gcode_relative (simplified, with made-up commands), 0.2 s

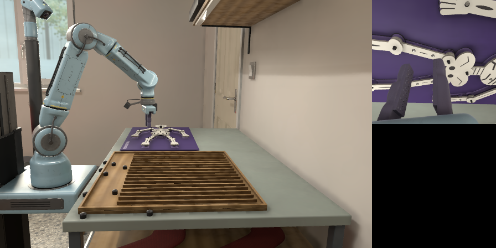R 419 212 940, 0 0 -100, -27 96 0, 28. Base. Camera 495 -1087 1173, 8 98 -18, 100 -7 2

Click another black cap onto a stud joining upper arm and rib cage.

G91 G1 X-15.5 Y-54.3 Z0.0
